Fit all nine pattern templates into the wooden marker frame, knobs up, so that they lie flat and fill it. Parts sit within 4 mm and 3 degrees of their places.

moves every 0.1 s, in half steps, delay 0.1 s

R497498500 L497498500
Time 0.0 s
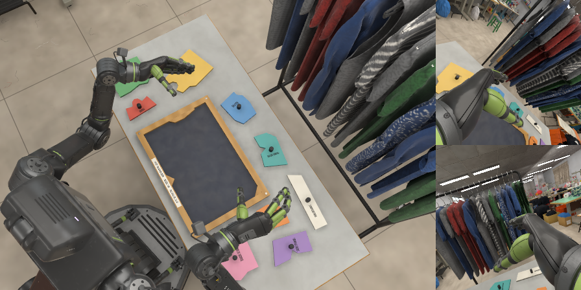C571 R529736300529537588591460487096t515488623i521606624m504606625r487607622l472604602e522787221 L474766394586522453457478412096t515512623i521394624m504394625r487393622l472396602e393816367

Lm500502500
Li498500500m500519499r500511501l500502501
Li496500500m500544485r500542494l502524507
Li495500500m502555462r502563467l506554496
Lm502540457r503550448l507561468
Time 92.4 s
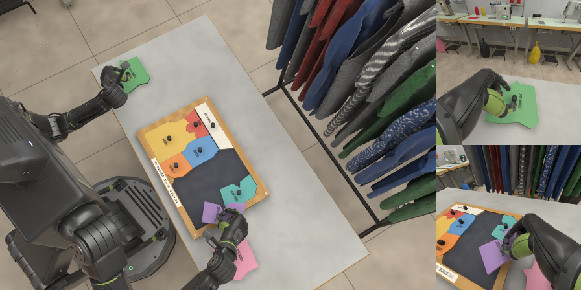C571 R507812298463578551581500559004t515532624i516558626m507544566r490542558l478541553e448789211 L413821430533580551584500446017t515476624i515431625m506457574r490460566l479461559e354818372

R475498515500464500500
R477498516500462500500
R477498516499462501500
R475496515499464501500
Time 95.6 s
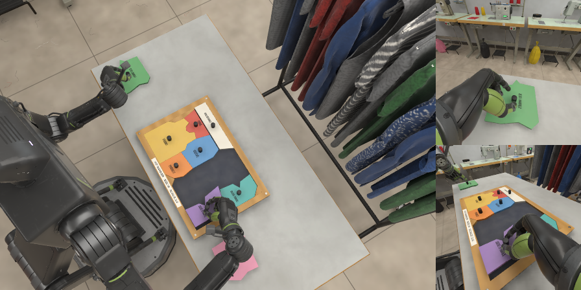C571 R494823305441578520531499595004t515532624i516558626m507544566r490542558l478541553e464789219 L413821430533580551584500446017t515476624i515431625m506457574r490460566l479461559e354818372

hold
R497498500499502499500
R499500499
R499502499
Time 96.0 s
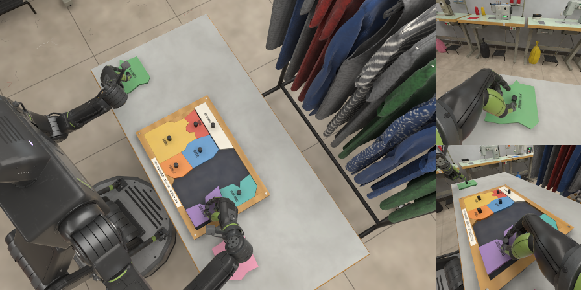C571 R494823305441578520532499595004t515532624i516558626m507544566r490542558l478541553e463789219 L413821430533580551584500446017t515476624i515431625m506457574r490460566l479461559e354818372

R500504500
R499506501
R500506500
R501502496
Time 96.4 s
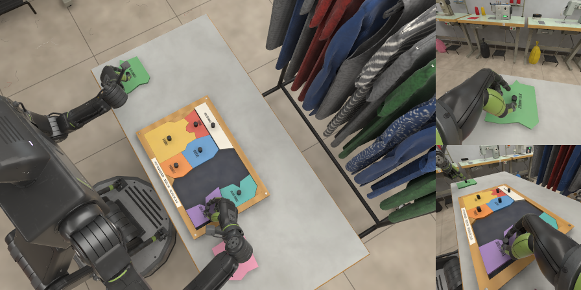C571 R494825305441578520532499595004t515532624i516558626m507544566r490542558l478541553e463790219 L413821430533580551584500446017t515476624i515431625m506457574r490460566l479461559e354818372

R501498493
R503498491
R505498491
R505500494
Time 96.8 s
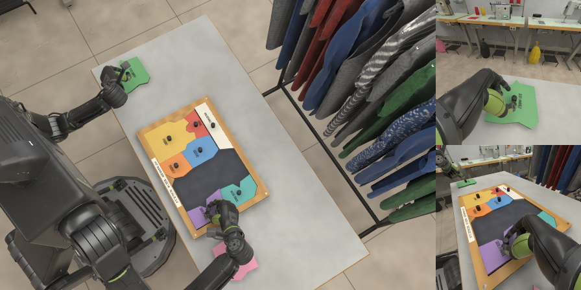C571 R495825303441578520532499595004t515532624i516558626m507544566r490542558l478541553e463789219 L413821430533580551584500446017t515476624i515431625m506457574r490460566l479461559e354818372

R501502499
R500504500
R500506500
hold
